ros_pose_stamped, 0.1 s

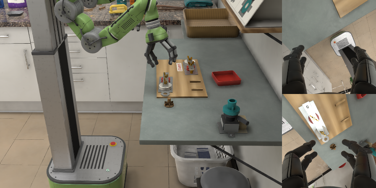R 467 -318 147, 25 -20 -95, 86 -41 31, 70, tips 18 -43 147, 18 43 147, -18 43 147, -18 -43 147. L 362 145 167, 0 -2 -100, -52 -85 2, 126, tips 18 74 147, 18 -74 147, -18 -74 147, -18 74 147. Base. Camera 458 -1664 726, -6 88 -48, 100 5 -3
right_pose: {position: {x: 0.4671, y: -0.3184, z: 0.1474}, orientation: {x: 0.839, y: 0.520, z: 0.054, w: 0.153}}
right_gripper: {position: 0.0696}
right_thumb: {thumb_x: 0.0182, thumb_y: -0.0430, thumb_z: 0.1468}
right_index: {index_x: 0.0184, index_y: 0.0426, index_z: 0.1468}
right_middle: {middle_x: -0.0184, middle_y: 0.0429, middle_z: 0.1468}
right_ring: {ring_x: -0.0184, ring_y: -0.0426, ring_z: 0.1465}
left_pose: {position: {x: 0.3618, y: 0.1448, z: 0.1668}, orientation: {x: 0.962, y: -0.272, z: 0.005, w: 0.009}}
left_gripper: {position: 0.1261}
left_thumb: {thumb_x: 0.0184, thumb_y: 0.0740, thumb_z: 0.1466}
left_index: {index_x: 0.0184, index_y: -0.0741, index_z: 0.1465}
left_middle: {middle_x: -0.0184, middle_y: -0.0741, middle_z: 0.1465}
left_ring: {ring_x: -0.0184, ring_y: 0.0741, ring_z: 0.1465}
base: {forward: 0.0000, left: 0.0000, turn_left: 0.000}

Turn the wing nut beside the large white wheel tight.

finished: true
